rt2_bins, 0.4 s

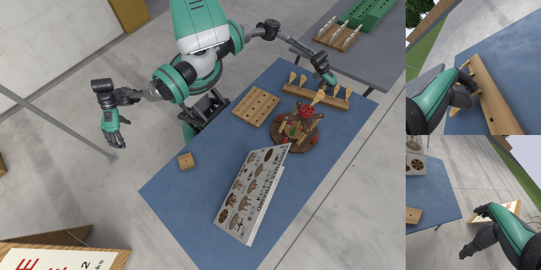R 111 -508 1075, 0 0 -100, 67 -74 0, 96, tips 15 -12 123, 21 106 124, 4 106 125, -13 107 122, -28 104 102. L 583 469 803, 1 -4 -100, -96 -29 0, 5, tips 15 -36 125, 24 -57 125, 6 -56 126, -9 -40 62, -21 -40 56. Base. Camera 686 -471 1744, -41 24 -88, 70 70 -13

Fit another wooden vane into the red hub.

0 128 128 128 128 128 128 0 128 128 128 128 128 128 128 128 128 128 128 128 128 128 128 128 127 140 128 128 128 255 128 128 128 128 128 128 128 128 128 128 128 126 128 128 126 128 128 128
